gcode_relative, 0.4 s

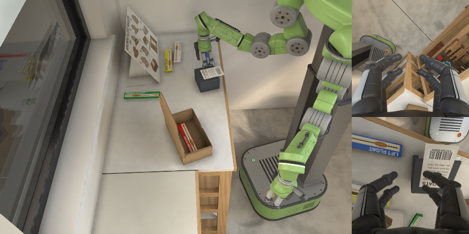R 378 -421 110, 0 1 -100, -7 100 1, 53, tips 18 -34 146, 18 35 146, -18 34 146, -18 -34 146. L 360 441 123, 0 0 -100, 91 42 0, 37, tips 18 26 147, 18 -26 147, -18 -26 147, -18 26 147. Base. Camera 794 909 1302, -11 -64 -76, -96 26 -8

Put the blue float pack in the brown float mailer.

T1 G91 G1 X-29.5 Y-54.8 Z-0.8 A-0.1 B0.0 C30.1 S53.4
T2 G91 G1 X0.1 Y-0.3 Z0.1 A0.0 B0.0 C0.0 S37.0
